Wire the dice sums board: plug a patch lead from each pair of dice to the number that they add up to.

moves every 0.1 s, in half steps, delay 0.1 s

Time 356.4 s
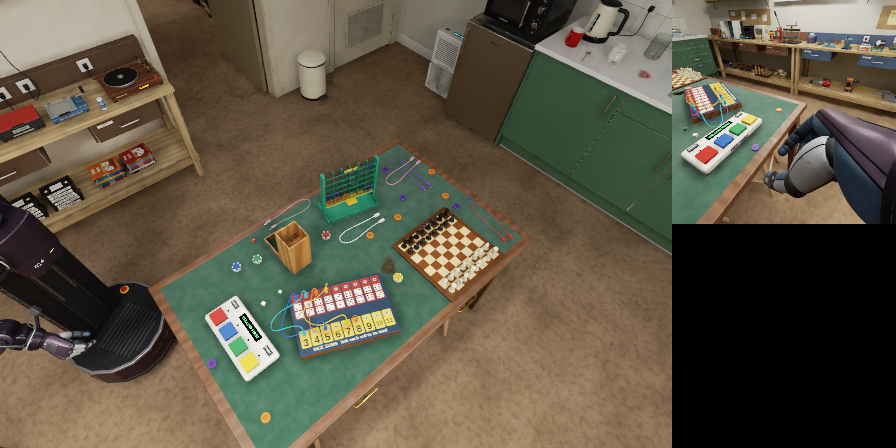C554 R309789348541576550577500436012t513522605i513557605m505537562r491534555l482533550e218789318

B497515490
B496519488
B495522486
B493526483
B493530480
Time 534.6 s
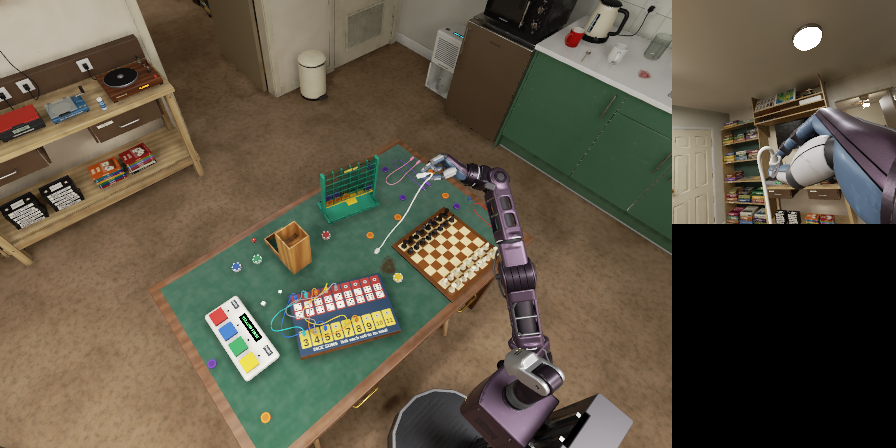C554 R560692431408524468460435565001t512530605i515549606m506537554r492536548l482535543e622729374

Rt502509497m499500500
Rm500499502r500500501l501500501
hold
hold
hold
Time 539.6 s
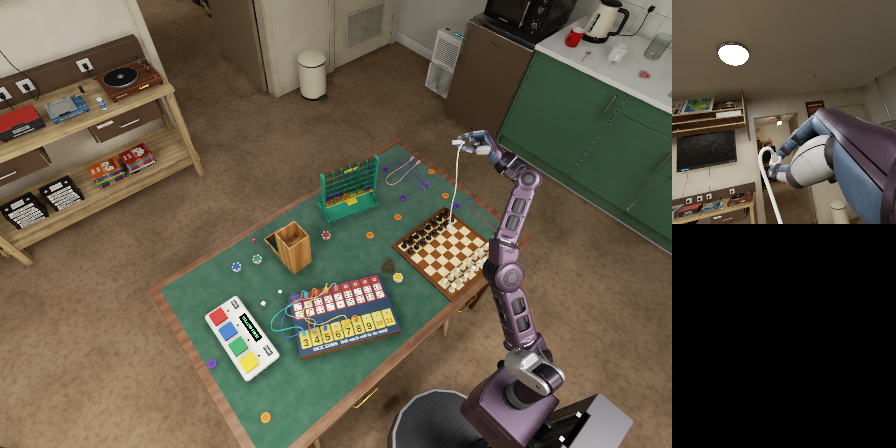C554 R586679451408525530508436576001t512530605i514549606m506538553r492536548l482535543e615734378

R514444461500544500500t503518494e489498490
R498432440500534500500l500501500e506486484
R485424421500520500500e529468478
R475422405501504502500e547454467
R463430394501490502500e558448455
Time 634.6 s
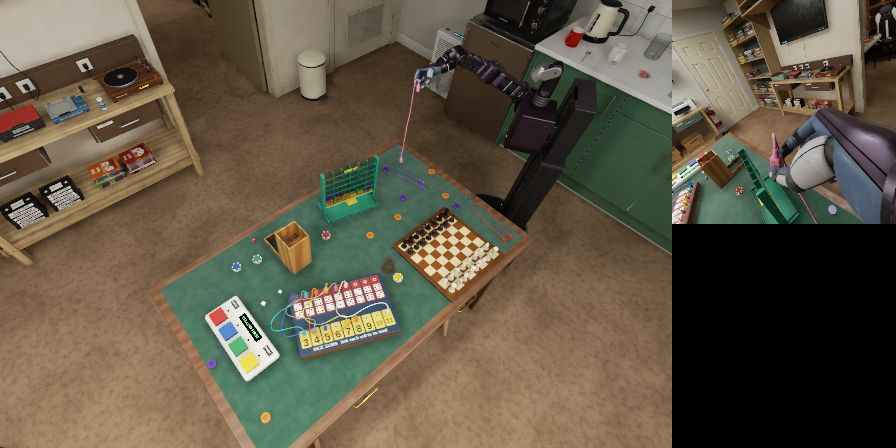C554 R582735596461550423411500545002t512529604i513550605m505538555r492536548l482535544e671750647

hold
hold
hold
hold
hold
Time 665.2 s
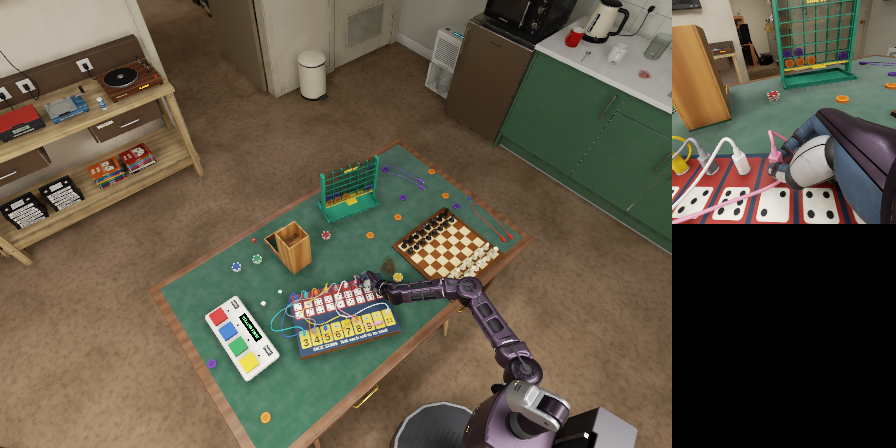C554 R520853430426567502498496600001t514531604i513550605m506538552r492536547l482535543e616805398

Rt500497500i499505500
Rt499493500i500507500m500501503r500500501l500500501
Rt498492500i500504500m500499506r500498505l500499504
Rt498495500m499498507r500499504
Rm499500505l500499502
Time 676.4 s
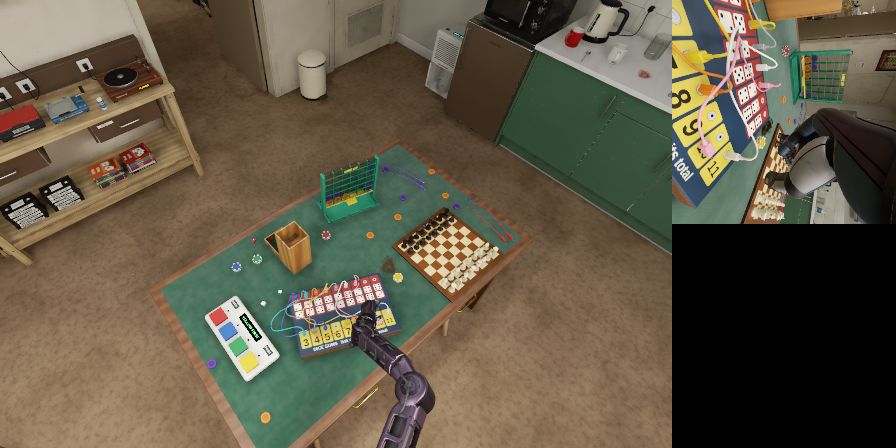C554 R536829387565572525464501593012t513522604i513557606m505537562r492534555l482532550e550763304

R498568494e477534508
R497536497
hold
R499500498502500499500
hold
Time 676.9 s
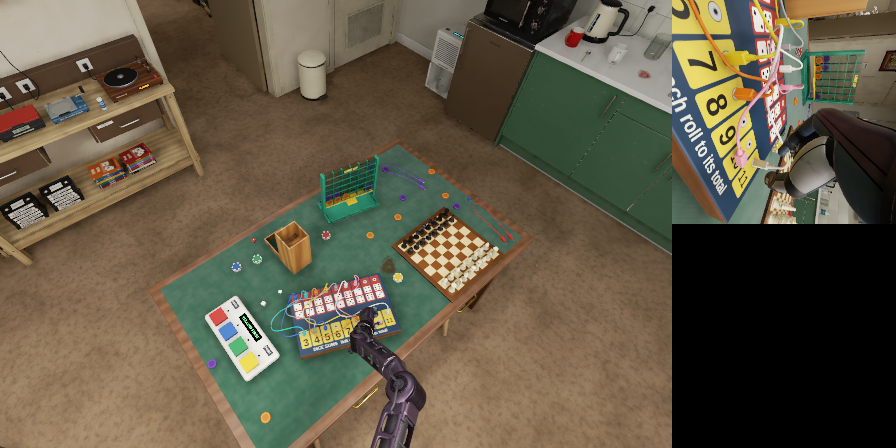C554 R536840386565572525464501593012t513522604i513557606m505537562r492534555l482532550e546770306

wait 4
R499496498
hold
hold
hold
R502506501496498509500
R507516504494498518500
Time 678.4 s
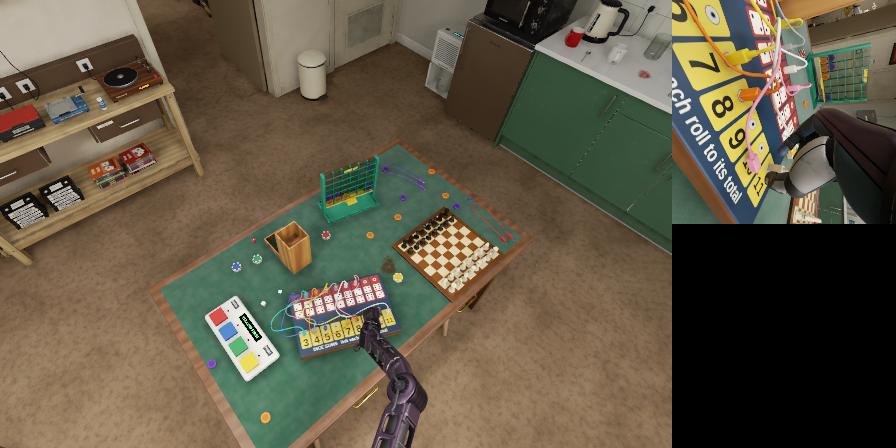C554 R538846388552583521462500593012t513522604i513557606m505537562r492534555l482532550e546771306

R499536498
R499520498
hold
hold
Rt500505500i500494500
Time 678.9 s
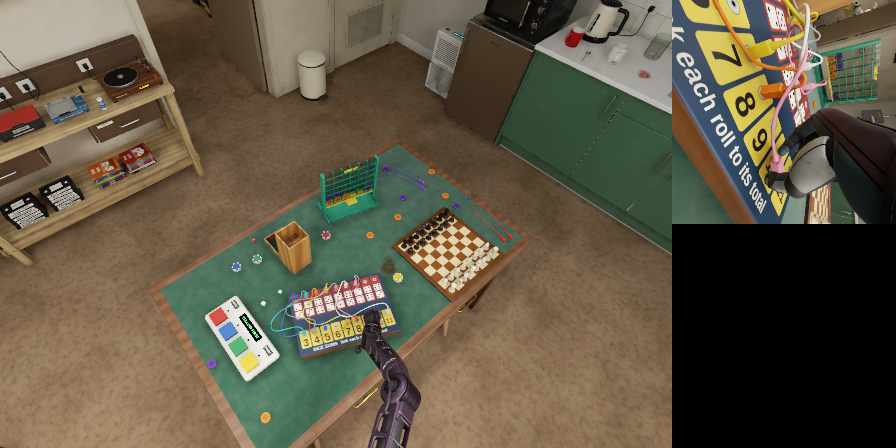C554 R538854388549585520462500592012t513522604i513557606m505537562r492534555l482532550e543776306

R497498497
Ri500494500
Rt500504500i501494500
Rt500504500i501494500
Rt500504500
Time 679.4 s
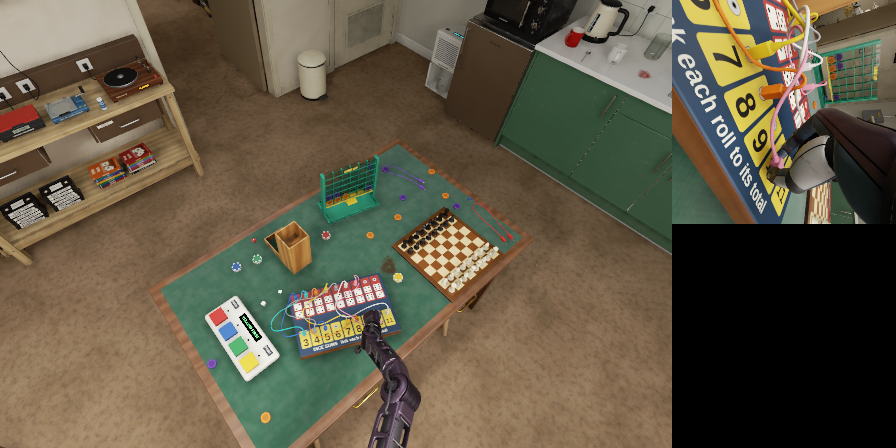C554 R538854388549585520462500592003t513527605i513550606m505537562r492534555l482532550e543776306

Rt500504499i501494498
Rt501510496i502489495m500500498r500500498l500500498
Rt501515494i502485493m500500497
Ri502487494r500500497l501500498
Ri502486495m500500497l501500498
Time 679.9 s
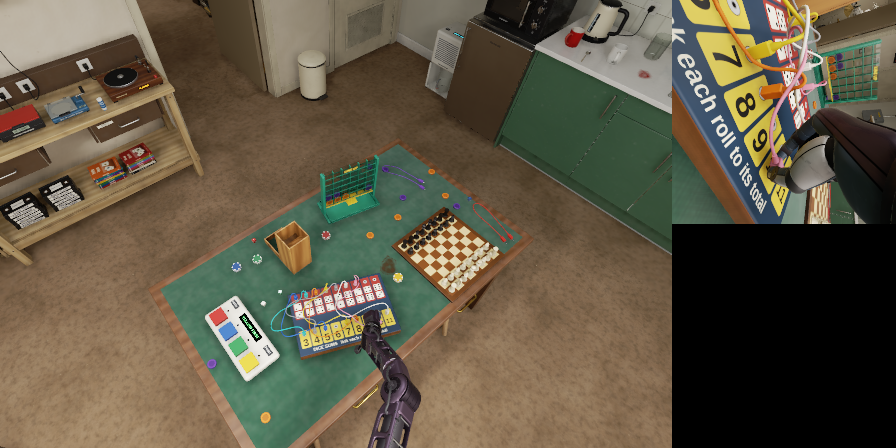C554 R538854388549585520462500592001t513528604i513547605m505537560r492534554l482532549e543776306

Rr500500498
Rm500500497r500500498l500500498
hold
R499484498t502514496i503485494m500500497r499500498l500500498
R499458498
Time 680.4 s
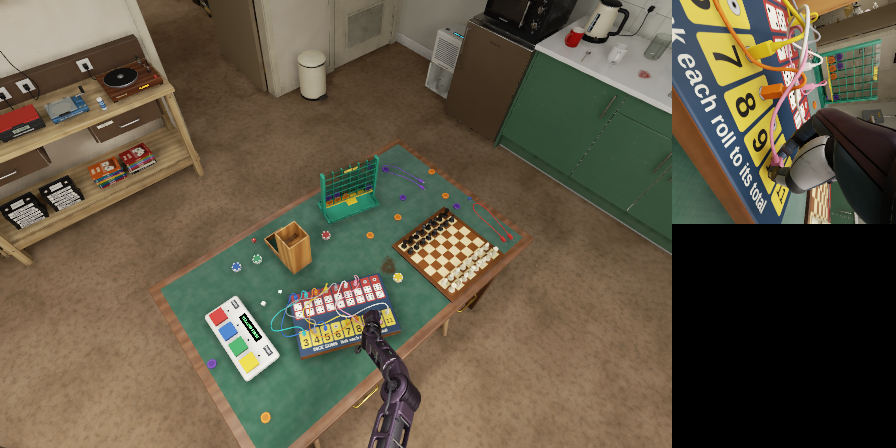C554 R538854388549585520462500592001t512528604i513548606m505537556r492534551l483533546e543776306

R496428499501502502500m500500498r500500498l500501498
R487410499500502506500
R474400503499506511500m500501498r500501498e525456493
R460396507500508516500e515456496
R451394509499510519500
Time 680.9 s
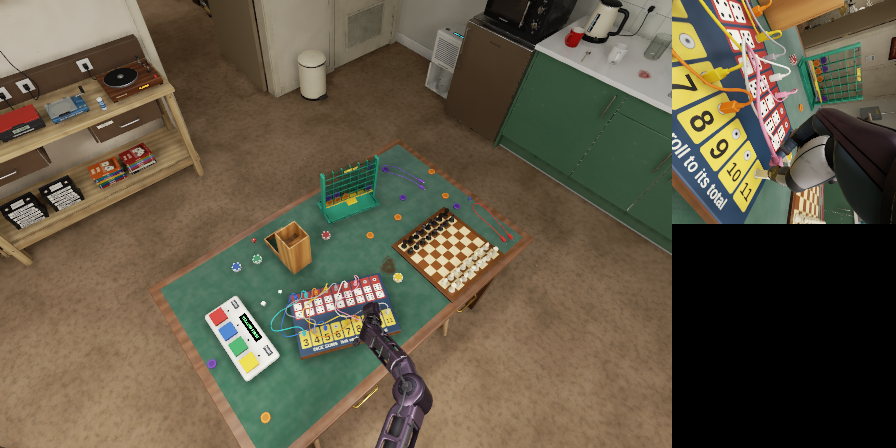C554 R535836389546587519464498593001t512529604i515548606m505538553r492534548l482533544e549768304

R447392512500510523500
R445392513500510523500
R445392511500510523500t503514495r500501499l500501499
R441392512500510523500
R439396512498512525500
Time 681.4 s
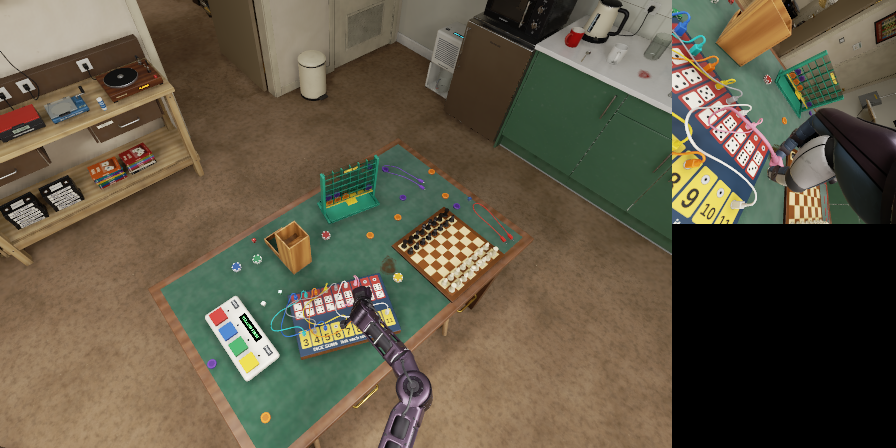C554 R522810392530594516473493596001t513529604i515548606m505538553r492535547l482534543e549760305

R433406514500514529500
R427420515501516535500e459472515
R424440516500516537500e453478517
R424456516500516537500e452484515
R421466515500516537500e450490515
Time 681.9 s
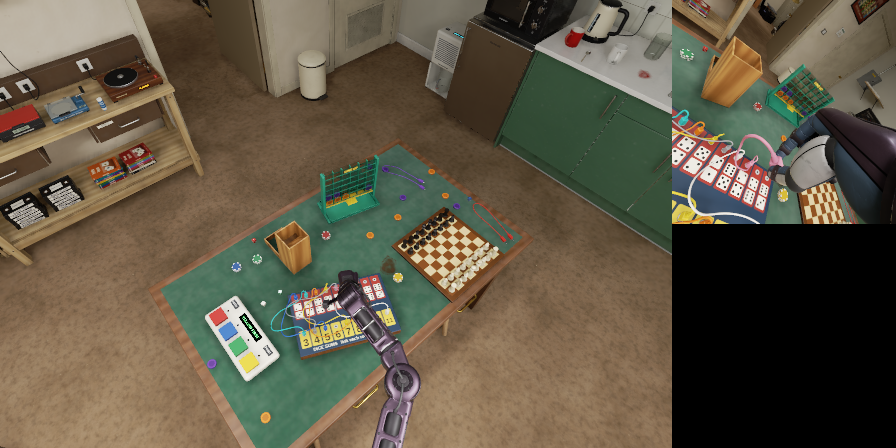C554 R505792396506599513487488598001t513529604i515548606m505538553r492535547l482534543e541753308

R423470514502518537500t504514495r499501500l500501500
R427478513500518539500
R439496510500518539500
R456524508500516539500
R476554504502516537500
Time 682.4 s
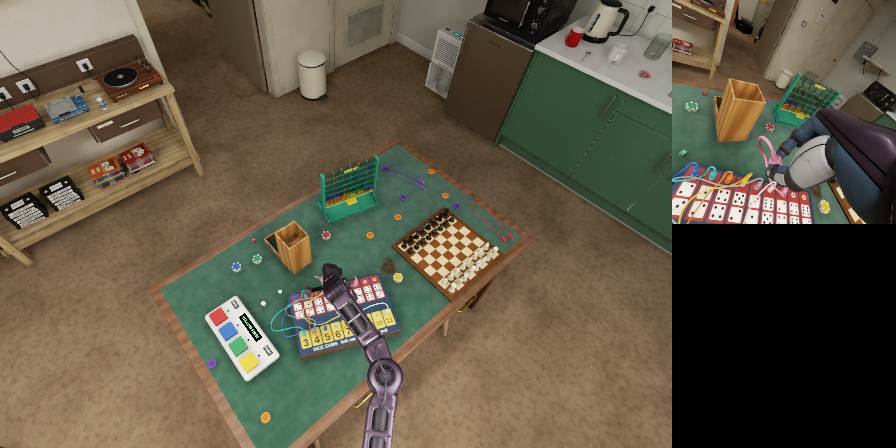C554 R487788399477596513505488599001t515529604i515548606m505538553r491536547l482535543e530752311

R492582500500516537500
R499598498500518537500
R503606495500518539500
R505608495500518539500e517552493
R505606495500518539500e505552497
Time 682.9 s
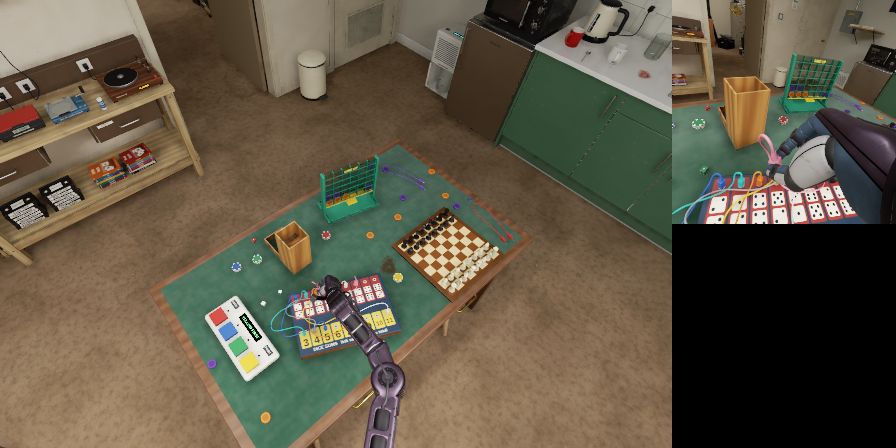C554 R484808400450585518523492597001t516529604i515548606m505538553r491536547l482535543e534763311

R505606495502518537500
R506594490500522531500
R508572485499530521500t500514495
R514546482501536512500
R516526481503542505500
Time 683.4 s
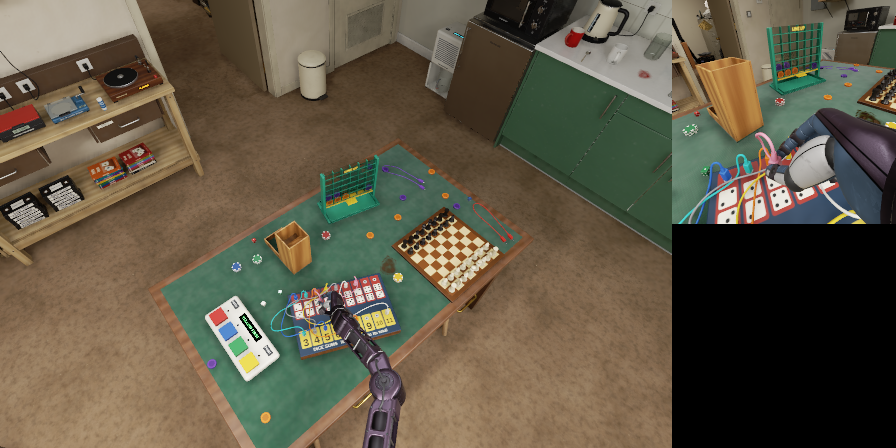C554 R485830399436571529542500591001t515529604i515548606m505538553r491536547l482535543e534776309

R518516483502542501500
R516514483502544499500
R516516481500542500500
R514516482500542500500
R517518479500540500500e484510502
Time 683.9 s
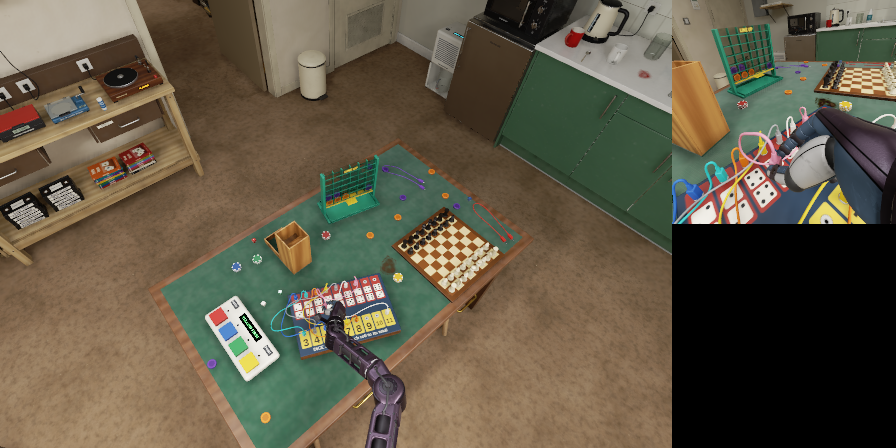C554 R490835396449570550570500571001t515529604i515548606m505538553r491536547l482535543e536782307

R516520475502536499500
R517524471502532499500
R515526469500526500500
R516526469500522500500
R514524467500520500500
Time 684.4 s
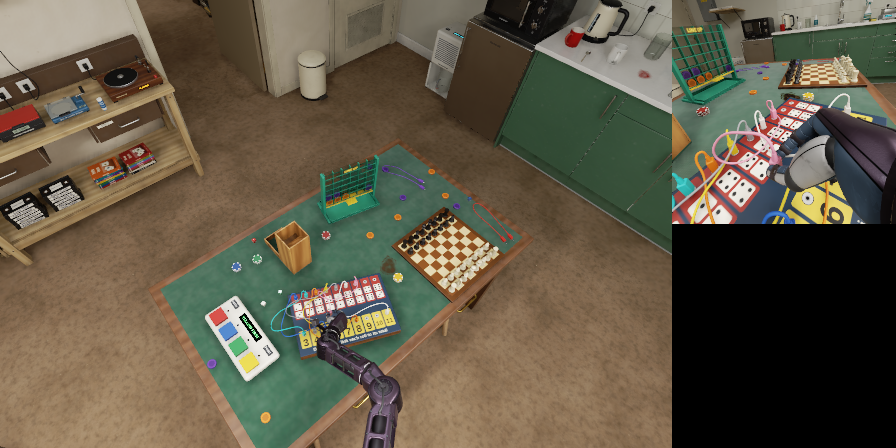C554 R495840390464569562586500550001t514529604i515548606m505538553r491536547l482535543e534785307

R516526467500520500500
R515524469500520500500
R512520474500518500500
R504510484
R500502494
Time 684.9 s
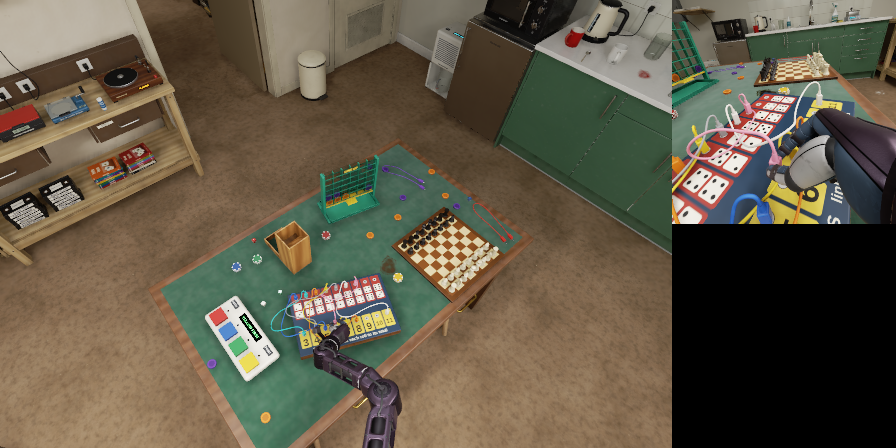C554 R499846384474569568593500536001t514529604i515548606m505538553r491536547l482535543e534789306

hold
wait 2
R501486496
R500476494
R500468494
R500468494
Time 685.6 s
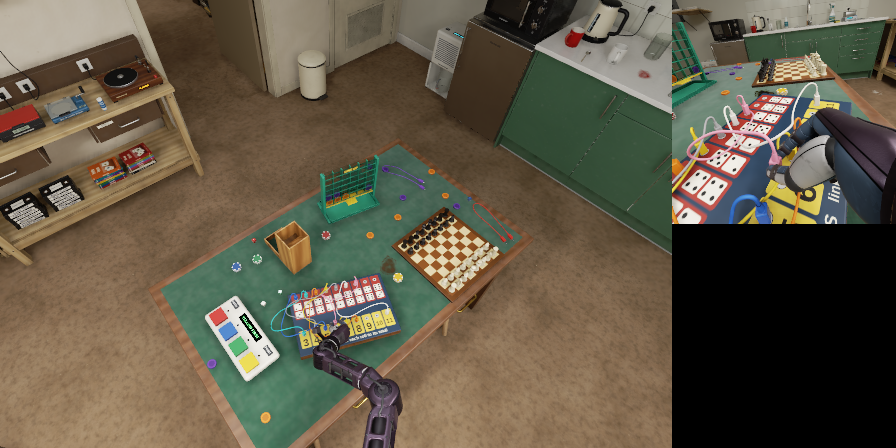C554 R499844383474569568593500536001t514529604i515548606m505538553r491536547l482535543e534788306

R501478496
hold
hold
hold
R500510494
R501522489
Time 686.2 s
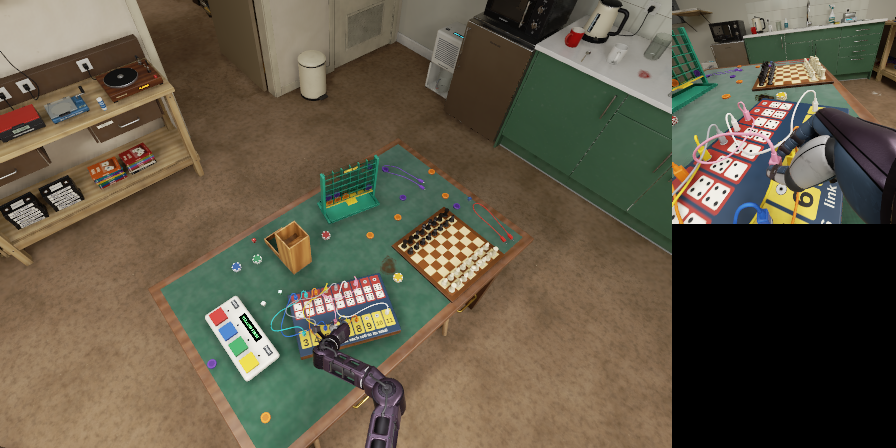C554 R499840383474569567593500536001t514529604i515548606m505538553r491536547l482535543e536786306

R501532489e494508500
R501532496
R497524505
R495512512
R496504509
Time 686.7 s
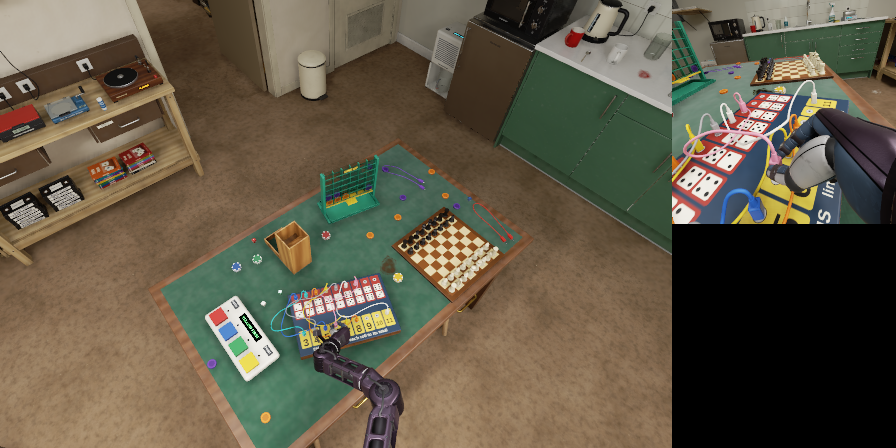C554 R499847382474569568593500536001t514529604i515548606m505538553r491536547l482535543e534788306

hold
hold
hold
R504500499498500499500
R506502500497500497500
R506504500
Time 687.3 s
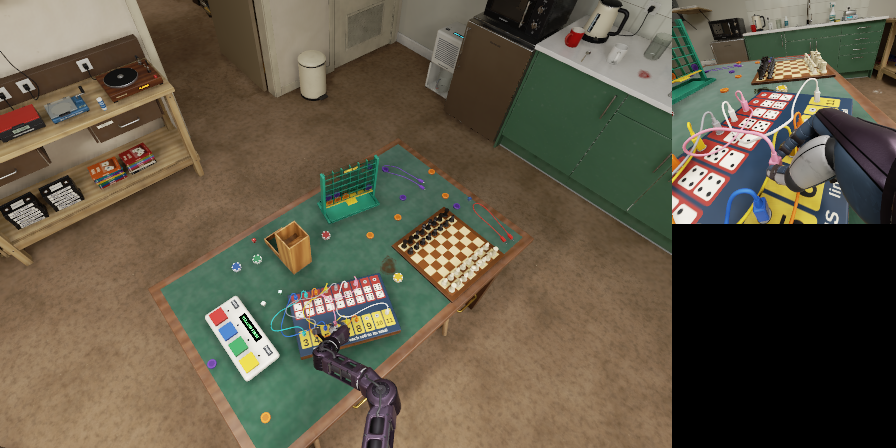C554 R499848384474569567593500536001t514529604i515548606m505538553r491536547l482535543e533789306

R501506498
R499508498
R499508498
hold
hold
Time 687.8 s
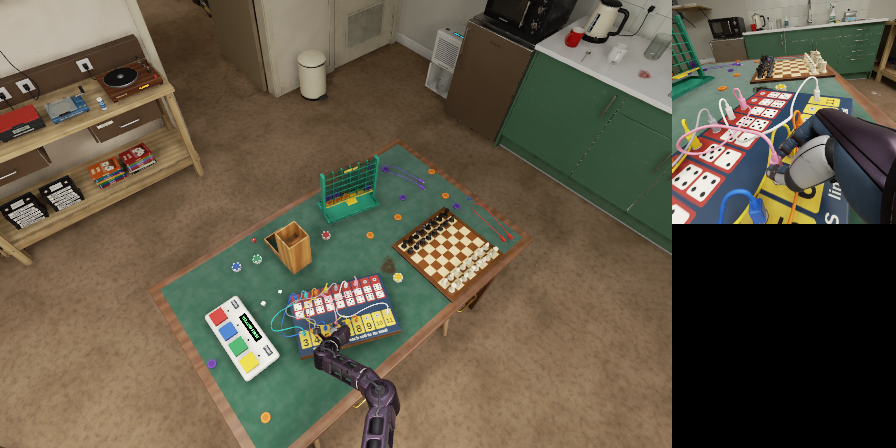C554 R500849384475570567593499536001t515529604i515548606m505538553r491536547l482535543e532790306

hold
R498506499498500501500t502517494i502482492
R497512497t503525488i504474486m500500501
R495516497t503527487i505472485
R493518496t502528487i506473485
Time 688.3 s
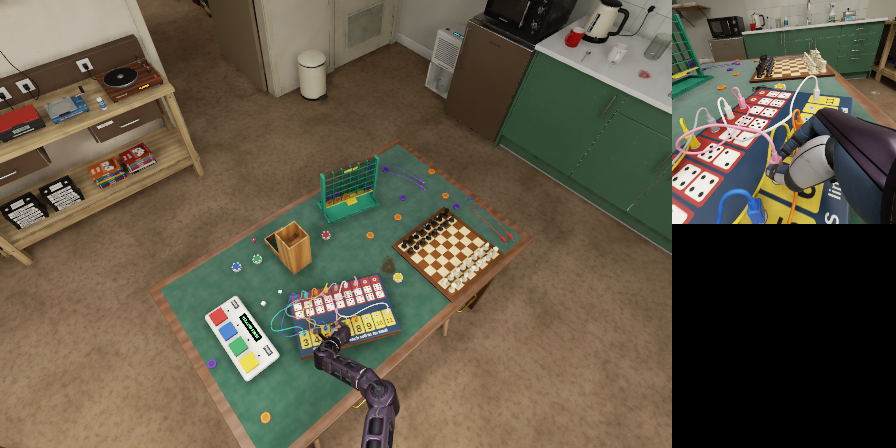C554 R500851384475571566593499536001t516529604i513547605m505538553r491536547l482535543e532791306

R493516496t501527487
R493520496i506472484m500500499
R491522498
R491526498498500501500e488522493
hold
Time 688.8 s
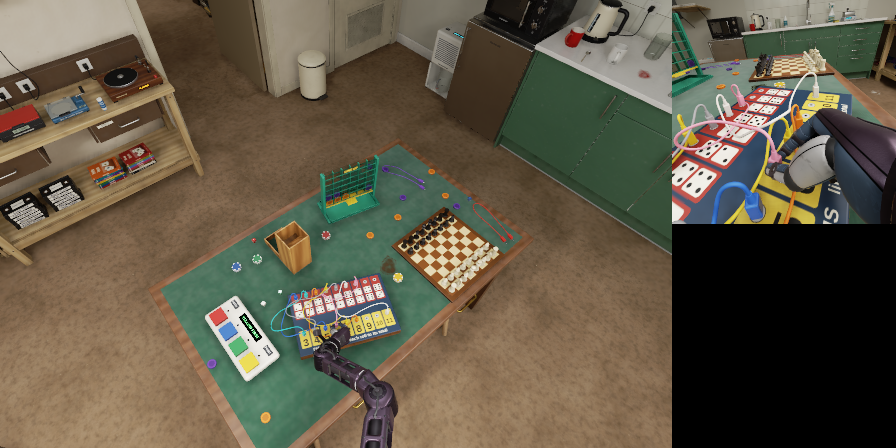C554 R500852384475570567594499535001t517529604i514547605m505538553r491536547l482535543e531792305

hold
hold
R495506497t499525488i505474486
R498498499t499518493i504481492
R498498501t499506498i501493498
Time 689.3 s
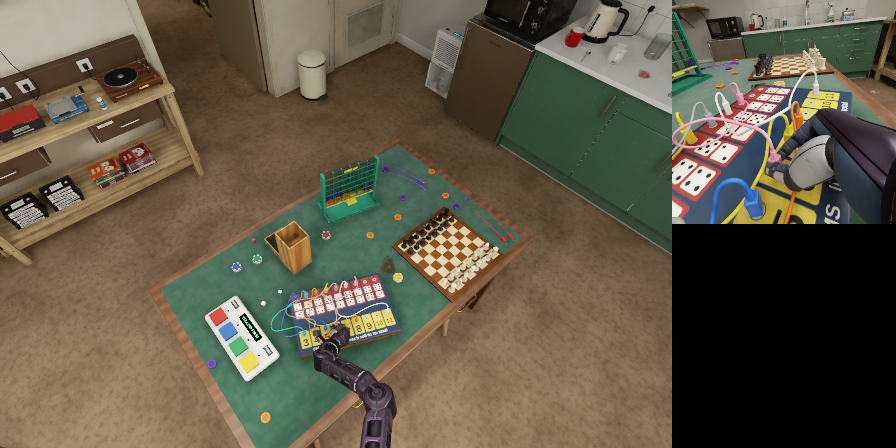C554 R499853384476570567594499535001t517529604i514547605m505538553r491536547l482535543e530793305

R498498499t501499500i500501500
Rt501497500i500503500
Rt501496500i500505500
Rt498493500i499508499m500499504r500500501l500498502
Rt497496500i499507499m500499503r500498505l500499502
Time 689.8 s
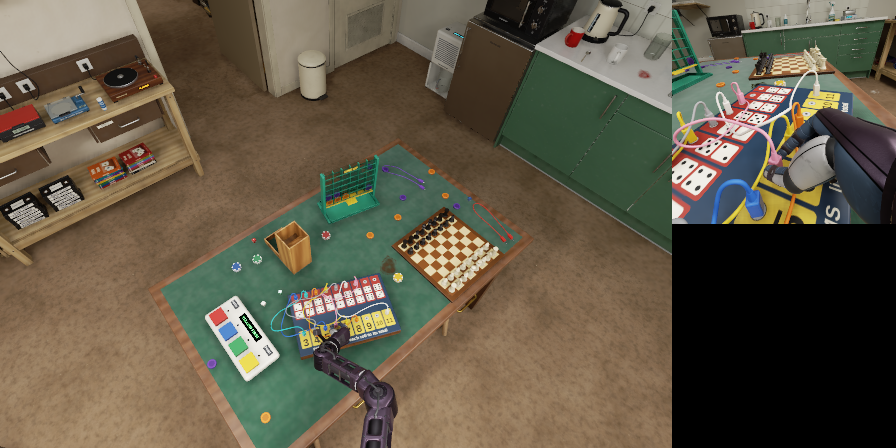C554 R499853384475571566593500536006t517526604i513551606m505538552r491536547l482535543e531793305

Rt496498500i499504500m500499506r500499504l500499504
R501496496m500500504
R505478486m500500503r501499503l501498503
R508454477m500500502l501499503
R510428475m500500502r500499503
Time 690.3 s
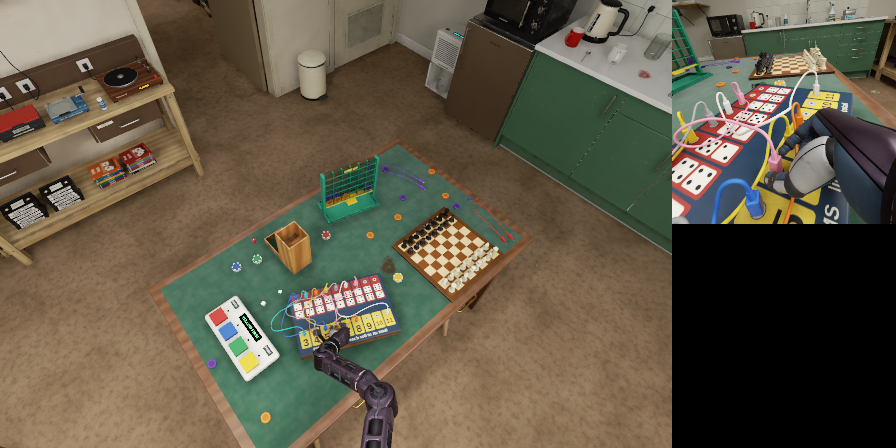C554 R499852383475571566593500536013t513522604i512557606m506537559r491534552l482533547e532792305

R506414482
R501416489m500500502l500500501
R499430496r500500501
R499458498m500500502
hold
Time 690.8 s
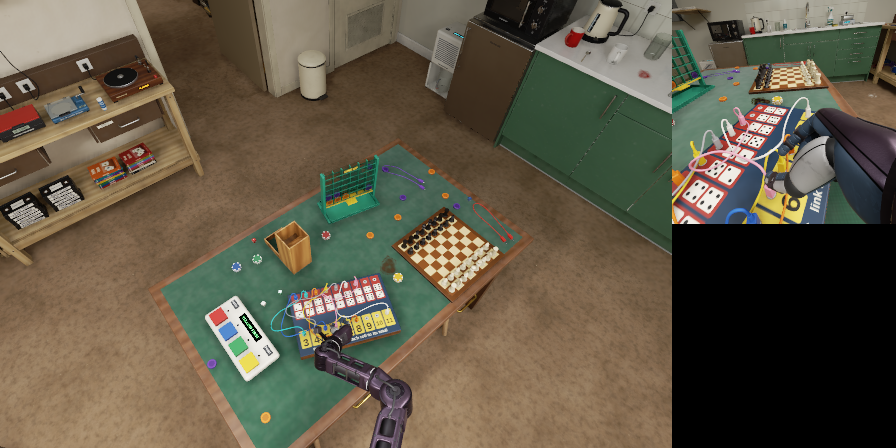C554 R501834379475571566593500536012t513522604i512557606m506536561r491533555l482533550e541784305

hold
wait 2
R499498498
R494494493499494498500
R488486487499486496500
R479478477498476494500
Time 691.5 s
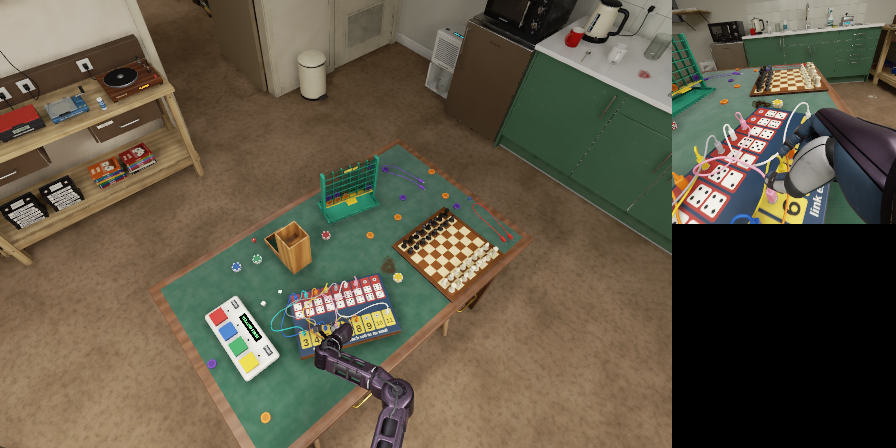C554 R501832379475571566593499536012t513522604i512557606m506536563r492533555l482533550e542783305

R473474470500468492500e528474495
R468470467499462490500
R468468465497460490500
R468468465497460490500
R468470465497460490500
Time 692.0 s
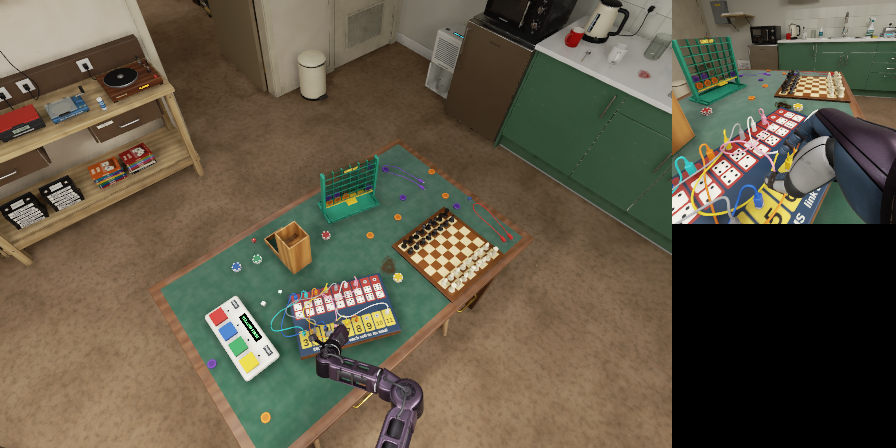C554 R494826373464574557580494559012t513522604i512557606m506536563r492533555l482533550e548778303

R466468466497460490500
R466468466497460490500
R466468466497460490500
R466470466497462490500
R466468466497460490500
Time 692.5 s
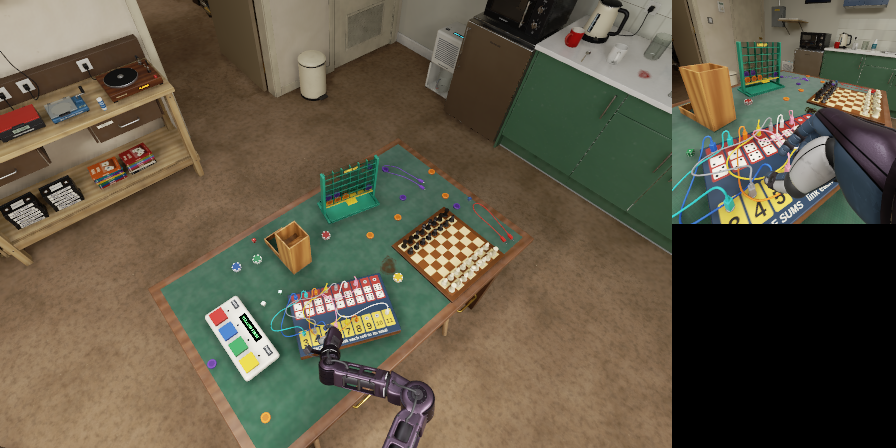C554 R486819364454578542557490582012t513522604i512557606m506536563r492533555l482533550e554774301

R466468466499460490500
R464468466497460490500
R464470466497462490500
R464468466497460490500
R464468466497460490500
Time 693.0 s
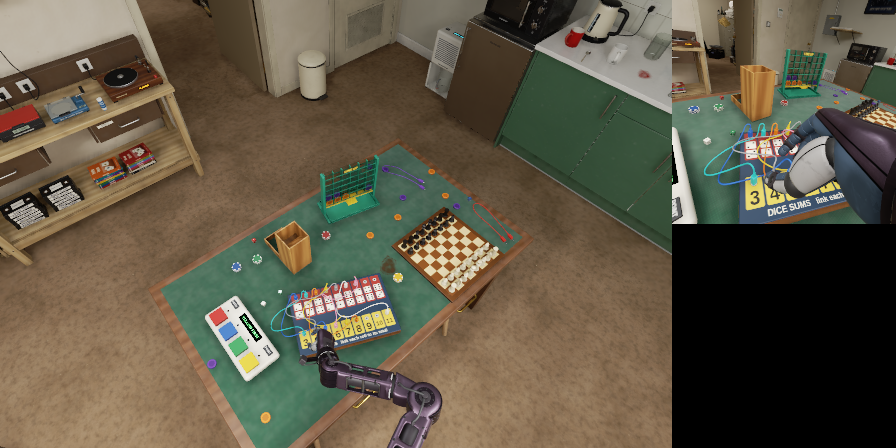C554 R478812356450583525527488596012t513522604i512557606m506536563r492533555l482533550e557770300

R464468466497460490500
R464468466497460490500
R464468466497460490500
R464468466497460490500
R464470466497460490500
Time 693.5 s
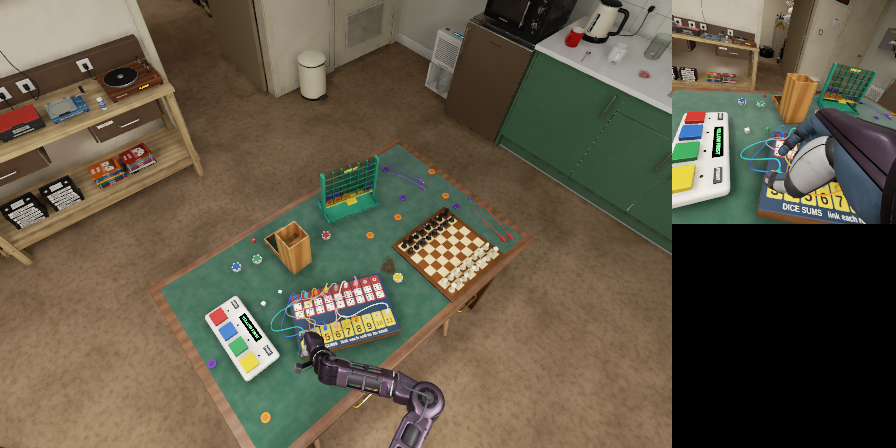C554 R470805348452587507493489599012t513522604i512557606m506536563r492533555l482533550e557768300

R464470466499460490500
R464468466499460490500
R464468466497462490500e481486513
R462468467497462490500
R462470465497460490500
